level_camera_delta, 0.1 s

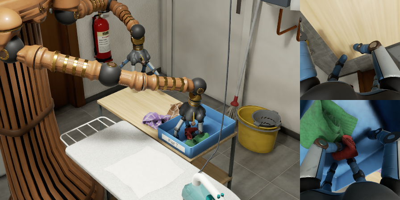R 169 1230 1733, -12 98 14, -64 -18 74, 7, tips 0 -33 176, 77 0 179, -7 -6 175, -77 0 179. L -86 1145 2160, 0 100 0, -50 0 -87, 34, tips 0 27 179, 146 0 157, 0 -27 179, -146 0 158. Base. Camera 2124, -1 52 86, 100 2 0

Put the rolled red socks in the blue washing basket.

R498503502500500500493t500518491i500500500m507476480r500500500 L500500500500500500501i500500500m500500500r500500500 B500500500
